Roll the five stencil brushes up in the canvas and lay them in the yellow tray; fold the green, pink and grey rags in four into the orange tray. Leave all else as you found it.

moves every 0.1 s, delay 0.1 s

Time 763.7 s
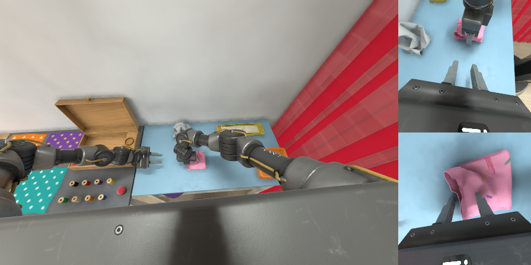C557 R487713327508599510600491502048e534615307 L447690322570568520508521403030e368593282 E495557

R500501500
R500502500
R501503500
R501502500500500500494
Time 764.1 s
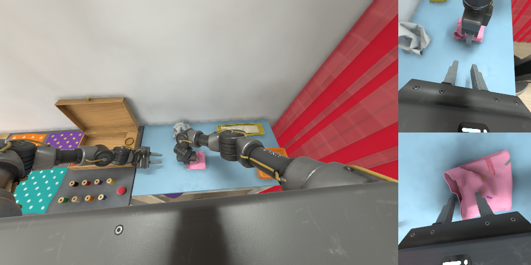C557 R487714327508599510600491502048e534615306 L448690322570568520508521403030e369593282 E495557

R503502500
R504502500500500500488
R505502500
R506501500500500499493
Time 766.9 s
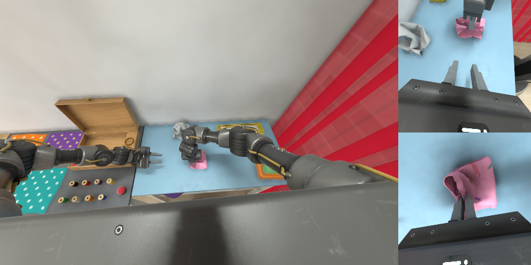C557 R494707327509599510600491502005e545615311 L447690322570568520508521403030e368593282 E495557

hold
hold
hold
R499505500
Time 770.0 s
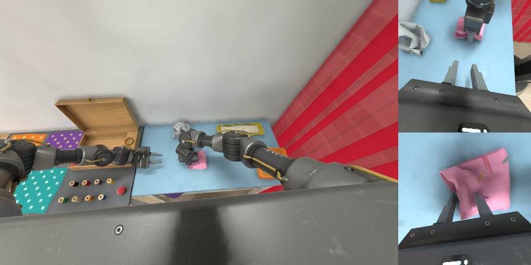C557 R490714326509599510600491502046e538617307 L447690322570568520508521403030e368593282 E495557

R501501499
R501502500
hold
R501502500500500500500
hold
R501502500500500500495
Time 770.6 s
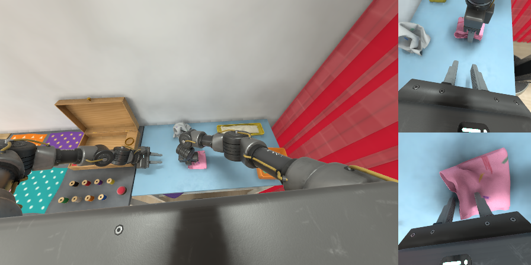C557 R490714326508599510600492502046e539617307 L447690322570568520508521403030e368593282 E495557

R502502500500500499500
R504502500500501498490
R505502500
R505502500500500498494
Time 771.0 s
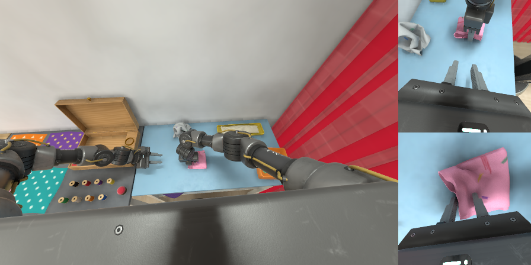C557 R490714326509599510600491501036e539617307 L448690322570568520508521403030e369593282 E495557

R506502500500500497500
R506502500500500497492
R507502500500500496500
R507502500500500496494
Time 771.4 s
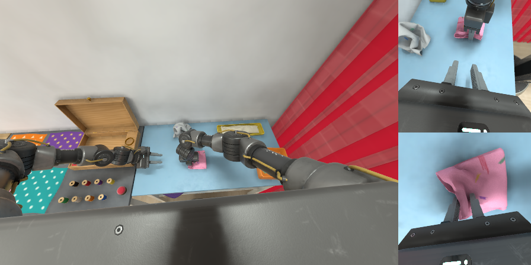C557 R491714326511599510599489501024e538617307 L448690322570568520508521403030e369593282 E495557

R507502500500500496500
R506502500500500495494
R507502501501500494500
R507502501501501494492
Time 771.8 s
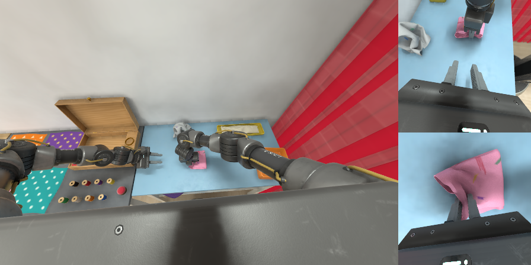C557 R492714326516598510599484501015e535617306 L448690322570568520508521403030e369593282 E495557

R509502501500501495492
R508501500500500496495
R507501500500500497495
R504501500500500499495
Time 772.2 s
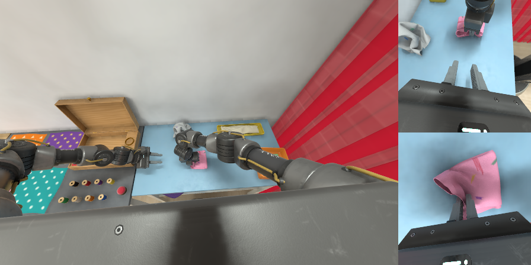C557 R495714326521597510598478500009e532616305 L448690322570568520508521403030e369593282 E495557

R502501500
hold
hold
hold
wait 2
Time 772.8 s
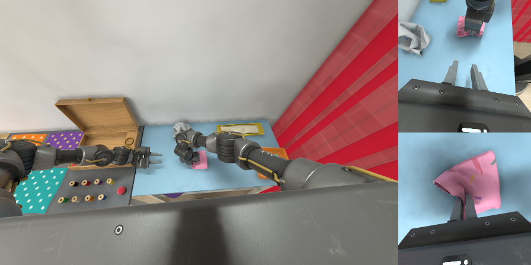C557 R495714326522597510598478500007e532616305 L448690322570568520508521403030e369593282 E495557

R501500500
R501497500500500501500
R502494500
R502493501500500502500
R501492501500500503500
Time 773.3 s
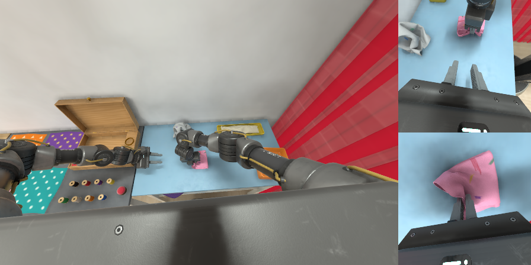C557 R496712326521597510598479500007e534616305 L447690322570568520508521403030e368593282 E495557

R502491500
R502491500500499502500
R502491500500499502500
R502492500500500503500
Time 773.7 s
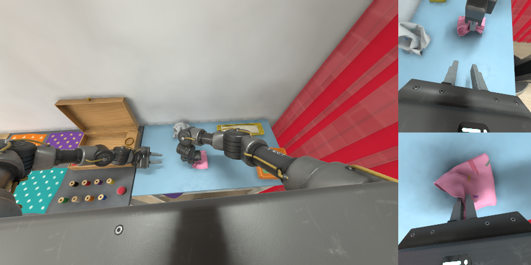C557 R497709326517598511598482501007e539616308 L447690322570568520508521403030e368593282 E495557

R502492500
R502493500500500502500
hold
R501498500
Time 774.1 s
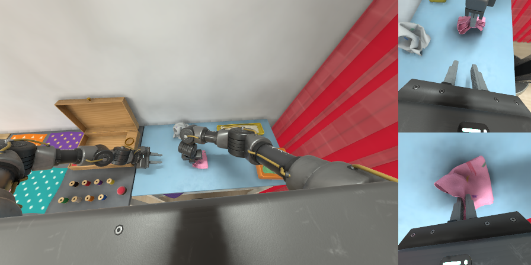C557 R497705326514598511599486501006e543616310 L447690322570568520508521403030e368593282 E495557

hold
hold
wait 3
R502498500500499500500
R504495500
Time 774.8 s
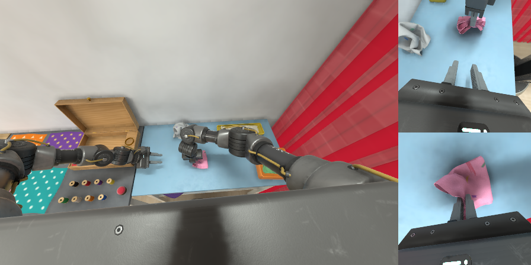C557 R497705326514598511599486501006e544616310 L447690322570568520508521403030e368593282 E495557

R508491501500498500500
R511487501500497501500
R514484501499496501500e517492512
R515483501499496500500e515485516
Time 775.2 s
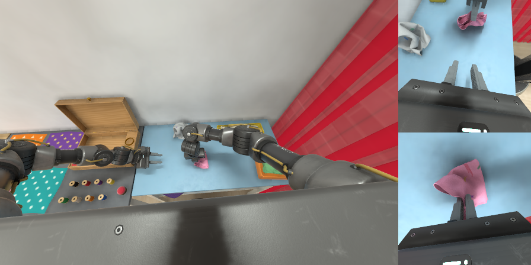C557 R501701327513599511599487505006e548615312 L448690322570568520508521403030e369593282 E495557

R515482502499496500500e514480518
R515482501499496500500e515478518
R516481501499496500500e515478517
R518482501499496500500e516479516
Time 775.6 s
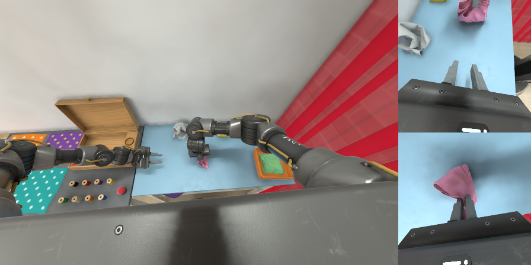C557 R507693327512599511599487511006e555608319 L448690322570568520508521403030e369593282 E495557

R518483500499496500500e515480514
R519485500499495499500e514480513
R519486500500495498500e512479512
R520487499500495498500e511478511
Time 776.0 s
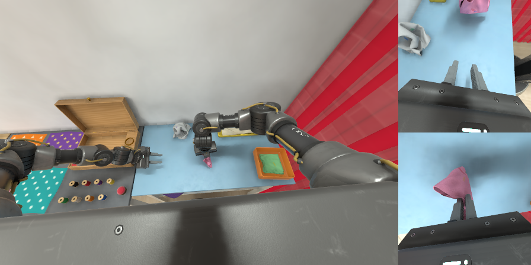C557 R515686327512599511598486518006e562599325 L447690322570568520508521403030e368593282 E495557

R521487499500496498500e511478510
R522487499499496498500e512479509
R522488499499495497500e513483507
R522488499500495497500e514487505
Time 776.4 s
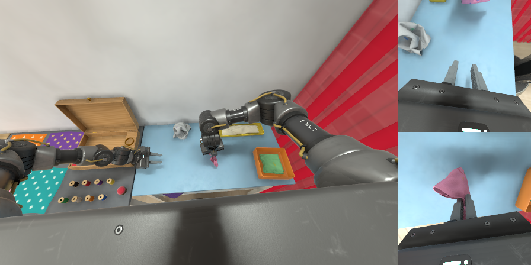C557 R524681327514598512596484524006e567590329 L447690322570568520508521403030e368593282 E495557

R521488499500495498500e514488504
R521488499500496498500e514486504
R522488499500496498500e514484504
R522489499500496497500
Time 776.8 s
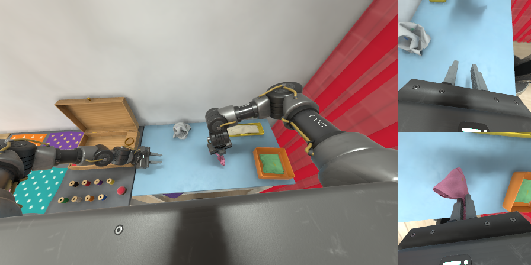C557 R533675327516598513593481530006e573584331 L447690322570568520508521403030e368593282 E495557

R522491499500497497500
R522493499500498498500
R524495499501498498500
R525497498501498497500
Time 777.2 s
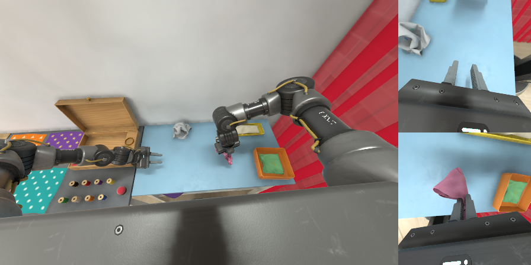C557 R542672326518597515591478534006e580580332 L448690322570568520508521403030e369593282 E495557

R526498498501499497500e513493499
R525497498501500497500e514493499
R524497499501499497500e514493499
R524497498501499497500e514492499
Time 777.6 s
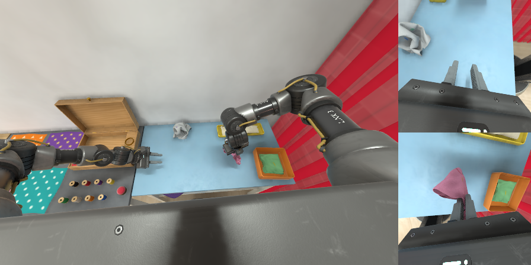C557 R553671326522596517590473535006e587578331 L447690322570568520508521403030e368593282 E495557

R523497498501499497500
R515498499
hold
hold
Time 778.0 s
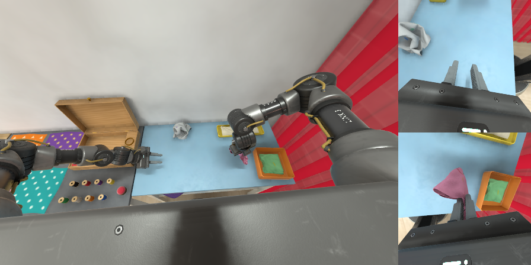C557 R560670325525595518588470536006e592576331 L447690322570568520508521403030e368593282 E495557

hold
hold
hold
R510498499500500499500
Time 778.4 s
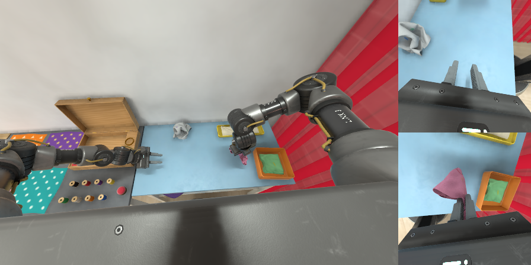C557 R561670325525595518588470536006e592576331 L448690322570568520508521403030e369593282 E495557

R520497498501499498500e511494498
R525497497501499497500e511489499
R525497497501499497500e508486500
R525497498501499497500e509485500
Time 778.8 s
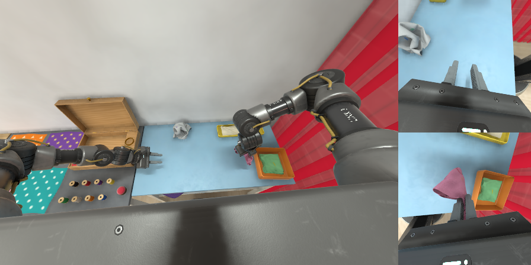C557 R568669324528594519587467536006e595573330 L447690322570568520508521403030e368593282 E495557

R525497498501499497500e510485500
R525497498501500497500e511489498
R524498498501501497500e513495496
R525499498501501497500e517498494
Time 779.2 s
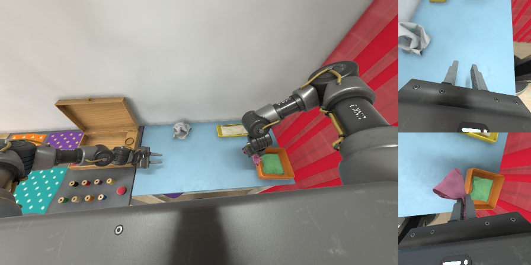C557 R579668324532593521585463536006e600567330 L448690322570568520508521403030e368593282 E495557

R526499498501502498500e518497492
R525500498502502498500
R524500498502502497500
R524500497501503497500
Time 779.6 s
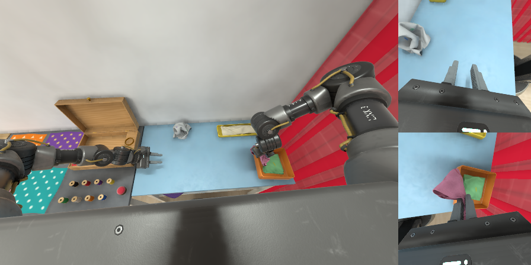C557 R589668323535591522585459533006e607566327 L447690322570568520508521403030e368593282 E495557

R525500498501503497500
R526501498501503497500
R526501498502503497500
R525500498502503497500
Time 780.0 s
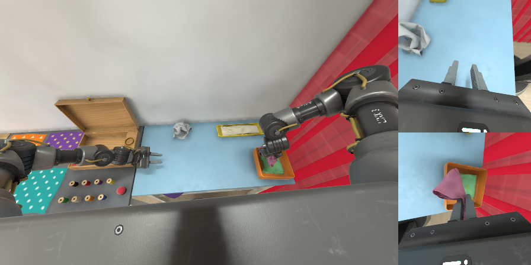C557 R600668322540589522584455529006e614566323 L447690322570568520508521403030e368593282 E495557

R524500497501503498500
R525501498501503497500
R525502499502504497500
R526502499502506497500
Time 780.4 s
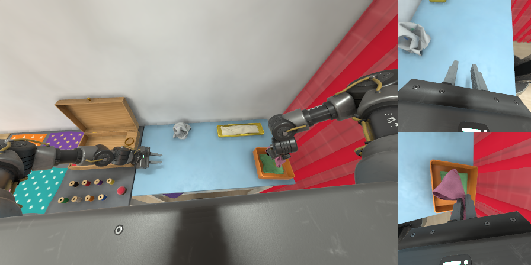C557 R611668321545587522584451524006e622566318 L447690322570568520508521403030e368593282 E495557

R526502499502507497500
R524503500501507497500
R522504500501507497500
R519506500501507497500
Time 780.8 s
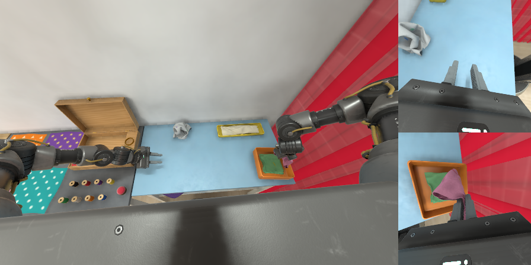C557 R621669321550584519584447515006e628567314 L447690322570568520508521403030e368593282 E495557

R515509499501507497500
R511510499501507497500
R507510500501506497500
R503506501500504498500
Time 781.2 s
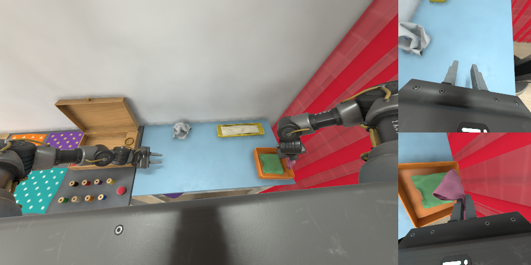C557 R627673321556582515582443506006e628569312 L447690322570568520508521403030e368593282 E495557

R501503500
hold
hold
hold
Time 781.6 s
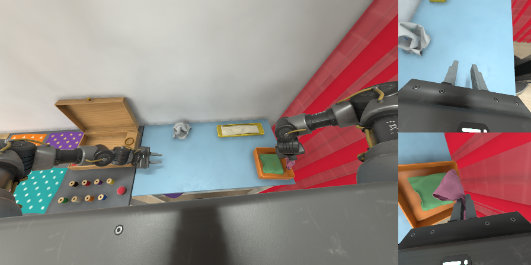C557 R628675321557581513582442504006e627571313 L447690322570568520508521403030e368593282 E495557

hold
R500500500
hold
hold
R500501500
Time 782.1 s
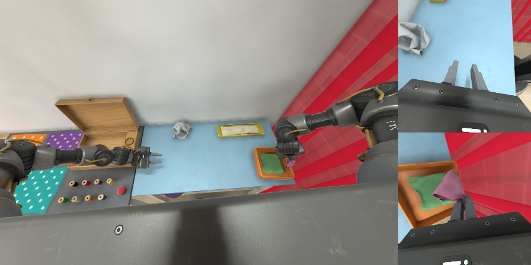C557 R628675321557581513582442504006e627571313 L447690322570568520508521403030e368593282 E495557

R500502500
R500505500500501500500
R500508500
R500510500500501500500
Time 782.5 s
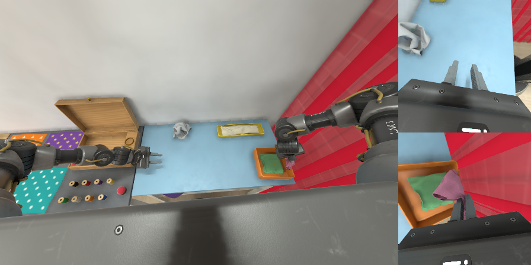C557 R628676321557581513582442503006e627572313 L447690322570568520508521403030e368593282 E495557

R499511501500501500500e499511498
R499512501e500513496
R499513500500502500500e501514495
R499513500501502501500
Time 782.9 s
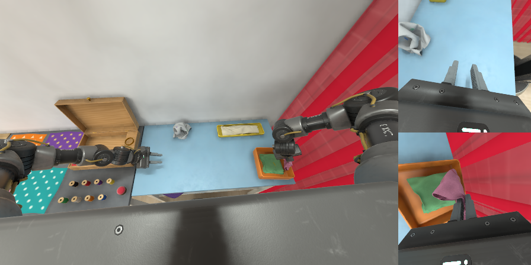C557 R628680321557581512582442502006e626576313 L447690322570568520508521403030e368593282 E495557

R498513500501501502500
R496512501500501503500e503509494
R494511501500501504500e505509492
R493511500500501504500e505509492
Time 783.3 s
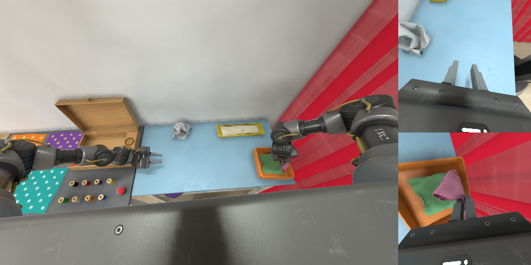C557 R627686322556582511583444500006e626581311 L447690322570568520508521403030e368593282 E495557

R492510500500501504500e504508493
R490509499500500505500e505506493
R489508499500500505500e504505494
R489508500500500505500
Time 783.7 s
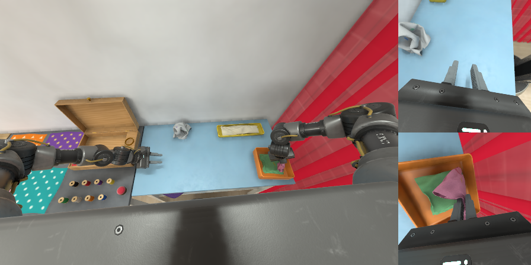C557 R623690322550586510586449499006e628584308 L447690322570568520508521403030e368593282 E495557

R489509500500500505500
R489509500501500506500
R489509500501500506500
R490510500500500506500
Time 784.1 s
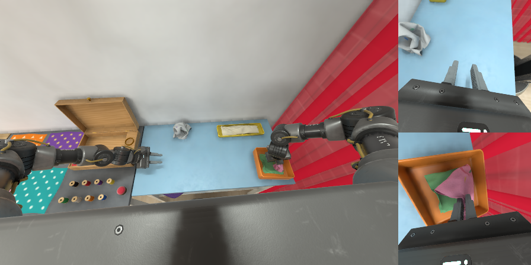C557 R619694322544589510590456499006e629586306 L447690322570568520508521403030e368593282 E495557

R490511499500500506500
R490510499500500506500
R491510500500500506500
R492511500500500507500
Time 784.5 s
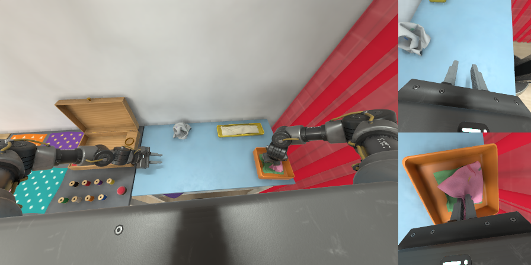C557 R614699321536593510593464499006e630587305 L447690322570568520508521403030e368593282 E495557

R492511500500500507500
R493511500500500506500
R494511500500500506500
R496510500501499506500
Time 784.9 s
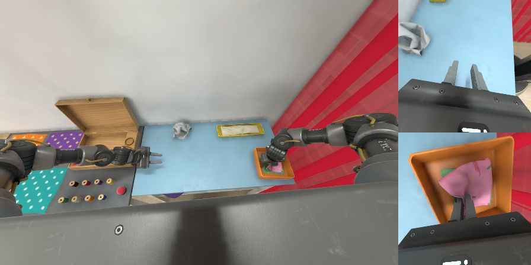C557 R611703322528596510596472499006e631589303 L447690322570568520508521403030e368593282 E495557

R497508501501499505500
R498505500500500503500
R498503499
hold
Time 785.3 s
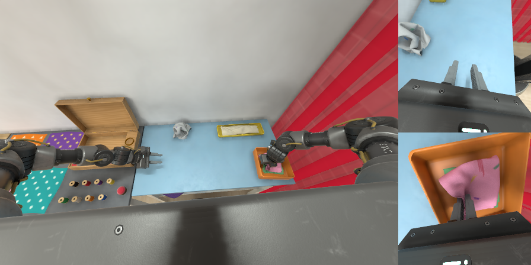C557 R609707322521597511598479499006e632590301 L447690322570568520508521403030e368593282 E495557

R500500500
hold
hold
R498499500500500503509
R495498500500500505516
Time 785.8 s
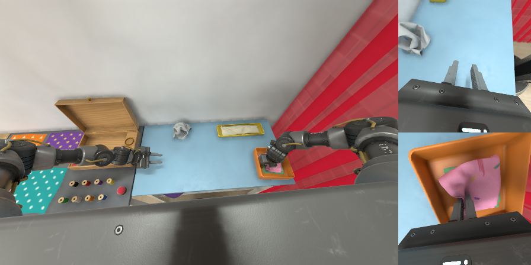C557 R609707322521597510598479499006e632590300 L447690322570568520508521403030e368593282 E495557

R494498500500500506500
R494499500500500505522e504496498
R496499500500500504500e503496499
R497499500500500503500e503496499
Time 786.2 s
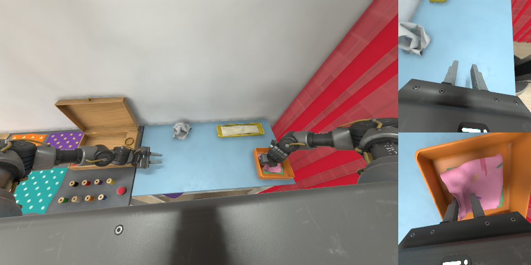C557 R607707322514598510599486499028e634589299 L447690322570568520508521403030e368593282 E495557

R498500500500500502500
R499500500
R500499500
R500497500
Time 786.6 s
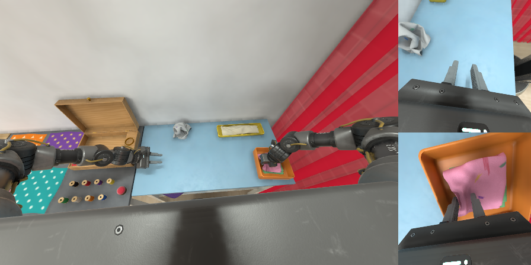C557 R606707322511599510599489499028e635588299 L447690322570568520508521403030e368593282 E495557

R500494500500500499500
R500490500
R499486500501500498500
R499484499500500497500
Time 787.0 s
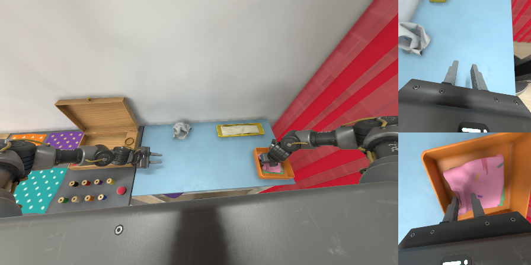C557 R606704322512599510599488499028e636587299 L447690322570568520508521403030e368593282 E495557

R498483499500500497500
R497482501500500497500
R495483500500500497500
R493483500501500497500
